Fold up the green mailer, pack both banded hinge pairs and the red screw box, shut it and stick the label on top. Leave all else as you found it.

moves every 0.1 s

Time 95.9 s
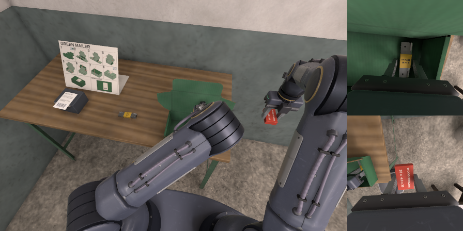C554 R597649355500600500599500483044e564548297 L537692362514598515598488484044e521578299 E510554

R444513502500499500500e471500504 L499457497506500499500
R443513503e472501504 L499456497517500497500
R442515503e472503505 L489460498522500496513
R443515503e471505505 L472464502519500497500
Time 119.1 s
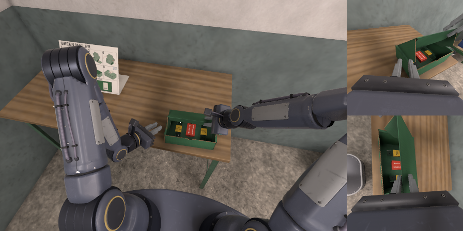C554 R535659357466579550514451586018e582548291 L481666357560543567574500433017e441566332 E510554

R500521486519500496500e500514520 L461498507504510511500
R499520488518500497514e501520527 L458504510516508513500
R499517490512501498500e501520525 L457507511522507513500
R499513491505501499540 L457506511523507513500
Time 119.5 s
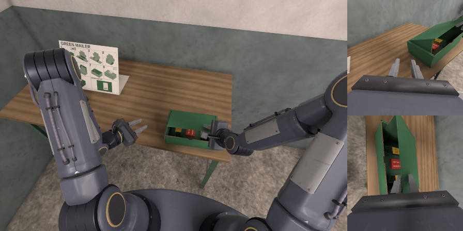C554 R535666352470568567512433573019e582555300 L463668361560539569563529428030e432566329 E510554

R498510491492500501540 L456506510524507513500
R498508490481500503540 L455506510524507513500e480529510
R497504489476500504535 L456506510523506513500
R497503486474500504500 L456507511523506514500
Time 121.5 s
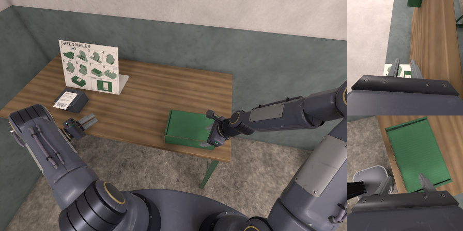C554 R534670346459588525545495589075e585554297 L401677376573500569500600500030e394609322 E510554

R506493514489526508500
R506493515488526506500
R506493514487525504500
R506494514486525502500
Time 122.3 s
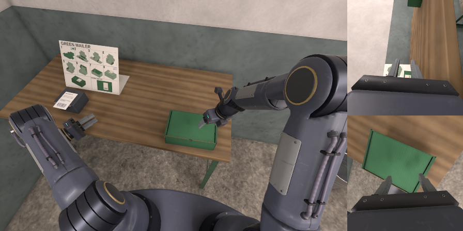C554 R538665359475596516594519529075e560549300 L401678376573500569500600500030e395609322 E510554

R506494513487524491500
R506494513488524489500
R506495512489524488500
R505495511490523488500
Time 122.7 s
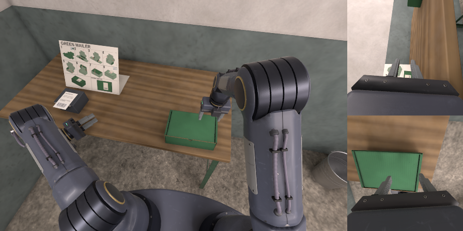C554 R541663365495600504600505492075e540553303 L401678376573500569500600500030e395609322 E510554

R503497506494514492500
R502499501498505497500
R502499499
hold
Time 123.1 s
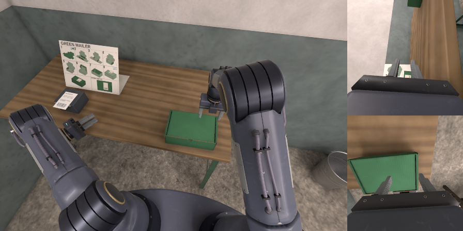C554 R541663366500600500599500483075e534556304 L401678376573500569500600500030e395609322 E510554

B500501500
B500507500
B501519500
B501532500
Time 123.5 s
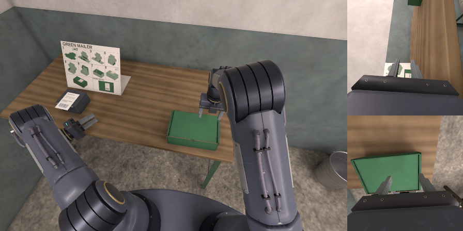C554 R540663366500600500599500483075e534556304 L400677376573500569499600500030e395609322 E510554

B502545500
B502553500
B502561499
B502563499
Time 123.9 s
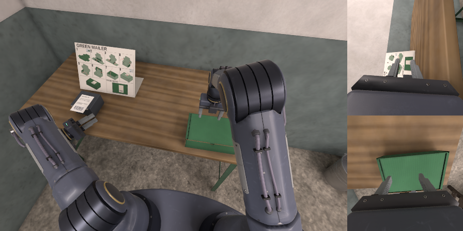C554 R541663366500600500599500483075e537556303 L401678376573500569500600500030e398609321 E510554

B502563500
B502561500
B502555500
B502546500
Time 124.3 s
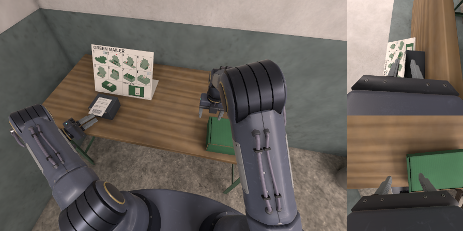C554 R541663366501600500599500483075e537556303 L402678376573500569500600500030e398609322 E510554

B501535500
B501521500
hold
hold
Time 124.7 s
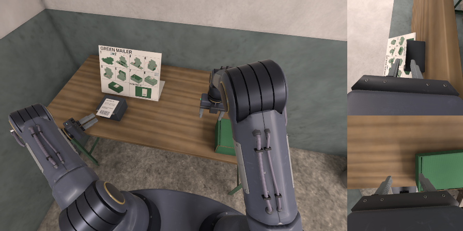C554 R542663366500600500599500483075e535556304 L402678376573500569500600500030e396609322 E510554

hold
hold
hold
hold
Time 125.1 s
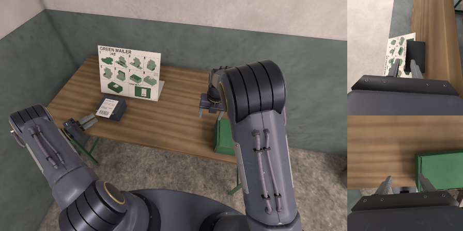C554 R541663366500600500599500483075e534556304 L401678376573500569500600500030e395609322 E510554

hold
L503499499
L515498502
L527498506500499500500
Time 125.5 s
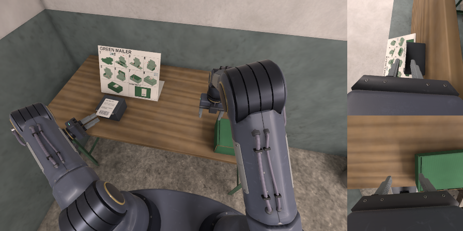C554 R541663366500600500599500483075e534556304 L405678377572500569500600500030e396608323 E510554

L527498509
L518499509
L507499506
L503499502
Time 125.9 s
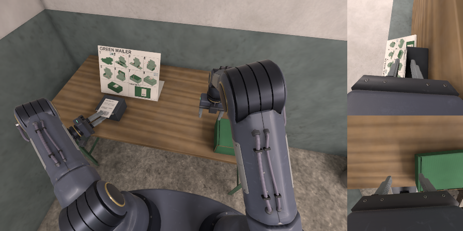C554 R541663366500600500599500483075e534556304 L411678381572500569500600500030e399606326 E510554

hold
L501498498500500500470
hold
L500499499
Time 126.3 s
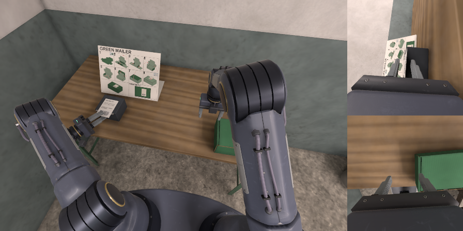C554 R541663366500600500599500483075e534556304 L411677381572500569500600500030e399606326 E510554

hold
hold
hold
L501497498
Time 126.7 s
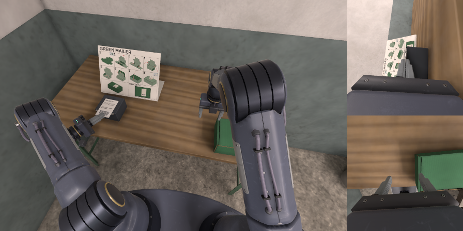C554 R541663366500600500599500483075e534556304 L411678381572500569500600500000e399606326 E510554

L501493497
L500487496
L499477494
L499469493
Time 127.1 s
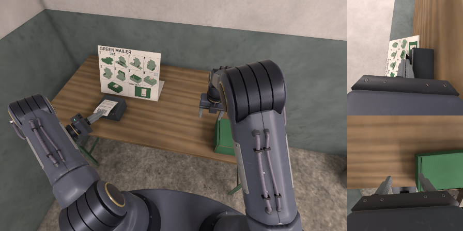C554 R541663366500600500599500483075e534556304 L411671379572500570500600500000e399601325 E510554

L499461492
L500458492
L500470495
hold
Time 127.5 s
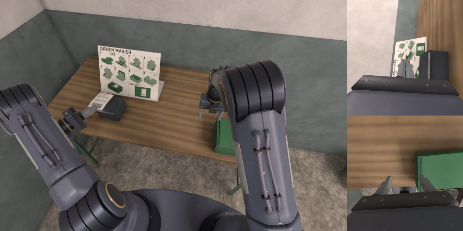C554 R541663366500600500599500483075e534556304 L410657377572500570500600500000e400587322 E510554

L500499499
hold
R504499498501499500460 L505499498
R522499496505494501460 L526498493501500499500
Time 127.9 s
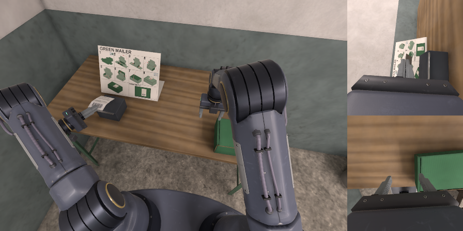C554 R542663366500600501599500485075e534556304 L412658377572500570500600500000e401587322 E510554

R542500494509488502460 L548498489
R552500492512485502460 L559498486501500498500
R553499492512485502460 L561499486502500497500
R551499492512485502460 L559500486503499496500
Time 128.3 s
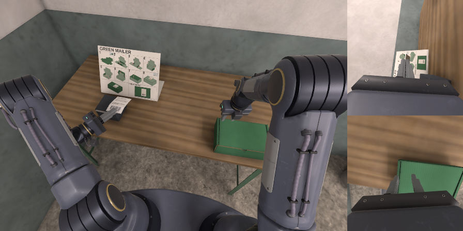C554 R564663364495598518600504507034e553549300 L437657372571495570504600503000e406583325 E510554

R551500492512485502500 L559500486504499495500e514507514
R551500492512485502500 L559499486504500495500
R551499493512485502500 L559499486504500495500
R552499492512485502500 L560499485505500494500
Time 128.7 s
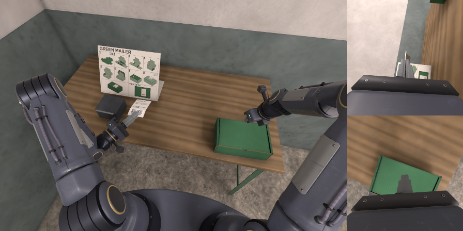C554 R585663361486594533596504529000e579548293 L462657366570486570511599509000e411587331 E510554

R551500492512485502500 L559499485505500494500
R552500492512485502500e551515478 L559499486505500494500e512531516
R549500492511486502500 L559499486505500494500e512536515
R531500495507491501500 L558499486505500494500
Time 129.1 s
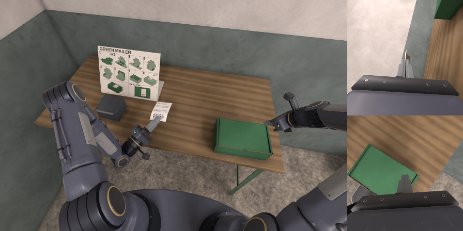C554 R605663358476587543588500548000e600554283 L487658361568474569520597516000e417601338 E510554

L558500486504500494500e522540515
L558500486503500495500e520541512
L557499486503500496500e529538511
L559498485502500497500e539531512
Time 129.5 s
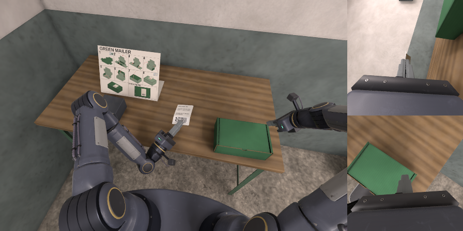C554 R606663358475586544587500549000e602555282 L512657355565466568527594521000e428617344 E510554

L559500486e544528509
L559500486499500500500
L558499486498500501500
L557499486496500503500
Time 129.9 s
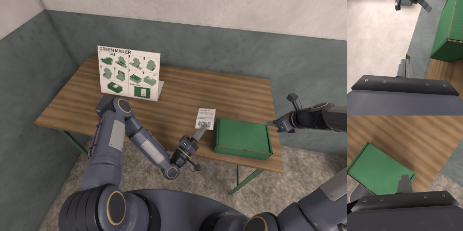C554 R606663358475587544587500549000e602555282 L537657350565468569527595519000e447628347 E510554

L559500485494501505500
L559499485492500506500e550502497
L557499486491500508500e547498495
L558500486489500510500e551486493
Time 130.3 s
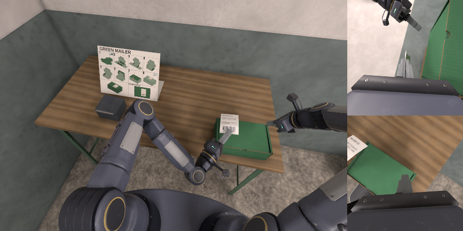C554 R606663358475587544587500549000e602555282 L560657345567480572519598509000e468630346 E510554

L557502487487500512500e554475490
L551511488486500514500e550473487
L542522490486500514500e541479486
L523526494491500508500e527489489
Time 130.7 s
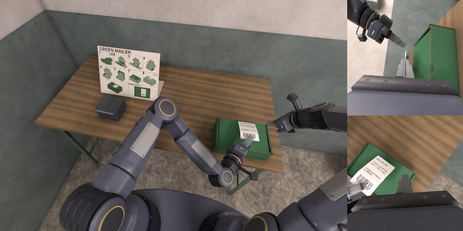C554 R606663358475587544587500549000e602555282 L583664340568510573498599488000e489621341 E510554

R496500499 L506524498496500503500e517495492
R484504502 L498521500
R470507505 L498514500
R463510506 L498507499
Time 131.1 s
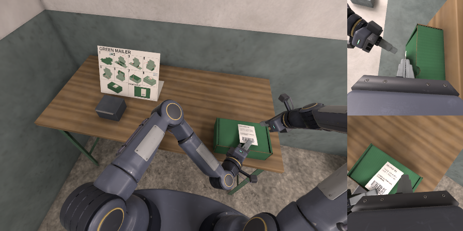C554 R598666360475587544587500549000e601555284 L584672340567512573497599486000e494621338 E510554

R464511506
R470517504
R477522503
R487519501
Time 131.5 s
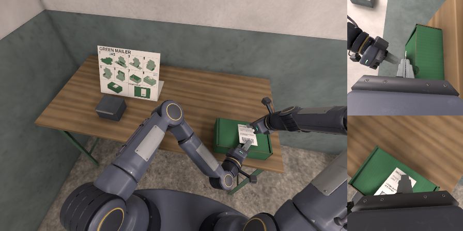C554 R587674362475587543587500549000e600558290 L584672340568512573497599486000e494622338 E510554

R495513500
R499506499
hold
L499500499
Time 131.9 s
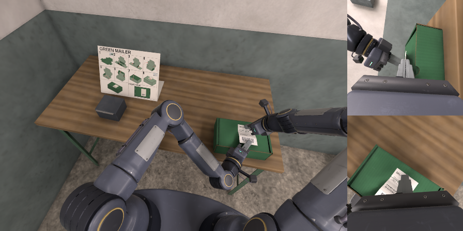C554 R586675362475586544587500549000e601560291 L584672340567512573497599486000e494622338 E510554

hold
hold
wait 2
L498498500
hold
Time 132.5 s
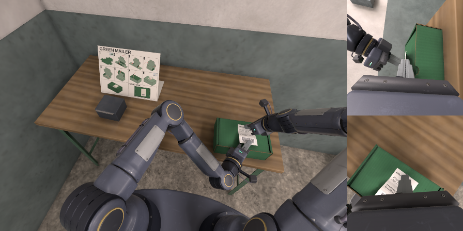C554 R586675362475586544587500549000e601560291 L584672340568512573497599486000e494622338 E510554

hold
hold
L498498500500500500511
L498497500
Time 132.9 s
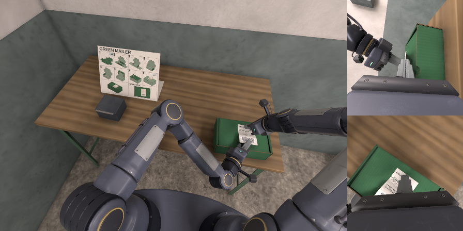C554 R586675362475586544587500549000e601560291 L584672340568512573497599486000e493621339 E510554

L498497499
L495498498
L481497491
R500502499 L465496485
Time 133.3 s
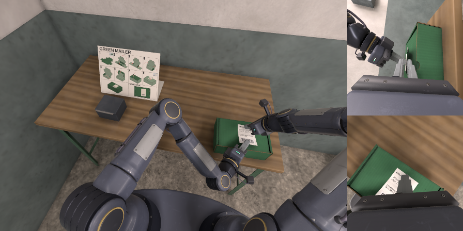C554 R586675362475586544587500549000e601560291 L579671338568512573497599486011e492620339 E510554

R499496495 L457495486497501501500e474494513
R498491489 L453495492494503501500e465490515
R495492480 L453493498493504502500e458482516
R493498473 L454492502493505502529e452478514
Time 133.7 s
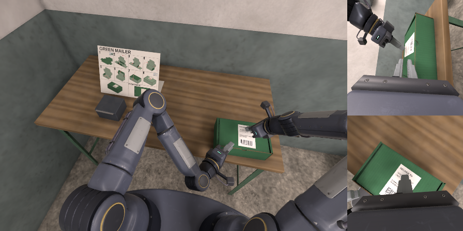C554 R585673356475587544587500549000e601558287 L560668335571520568494597478011e479616345 E510554

R496506480 L455491507493505502500e447473511
R498510492 L456490512493505502500e443468506
R499508499 L457489515492504502500e439463501
R499502498 L456489515492504502500e437461494
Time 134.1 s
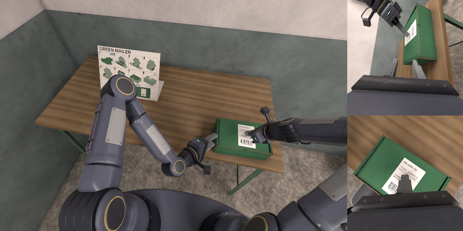C554 R585676353475586544587500549000e604559285 L541664340574529560489594468040e455602348 E510554

R498496494 L457489514492505502500e436460486
R497490488 L457489514493505502500e437459479
R496491479 L458488513493505502500e440461471
R495499473 L460489513493505502500e444466467
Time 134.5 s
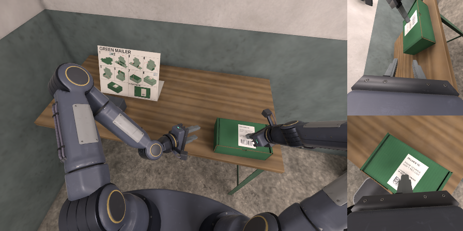C554 R584673346475587544587500549000e604556281 L523660346577537551484590459040e429585339 E510554

R496507481 L475494507496503502500e466480478
R498511492 L490498503
R500509499
R502500499
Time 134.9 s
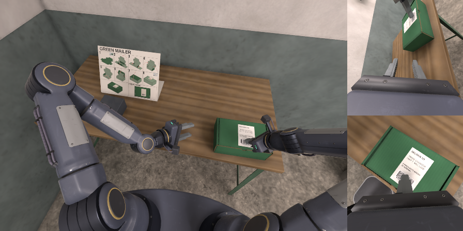C554 R583676343475586544587500549000e608558279 L519659348578540549482588457040e420580333 E510554

R509487497
R518472495500500500540
R527469491
R536475488
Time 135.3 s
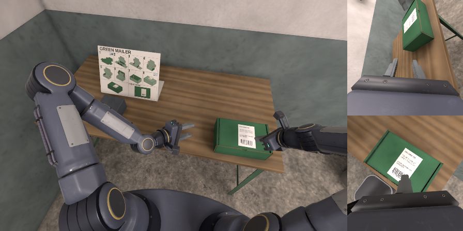C554 R592666340475586544587500549000e604551272 L519659348578540549482588457040e420580333 E510554

R541481487
R541484487
R541484487
R542484487
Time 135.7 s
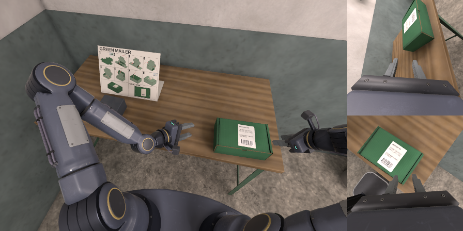C554 R610659335475586544587500549040e603548264 L519659348578540549482588457040e420580333 E510554

R541484487
R539485487
R523491492
hold
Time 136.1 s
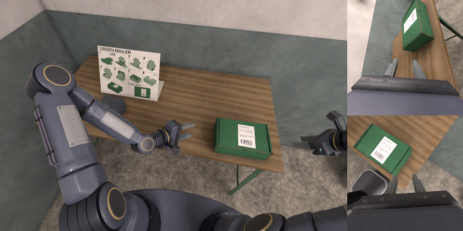C554 R623654331475586544587500550040e604548261 L519659348578540549482588457040e420580333 E510554

hold
R499499499
hold
hold
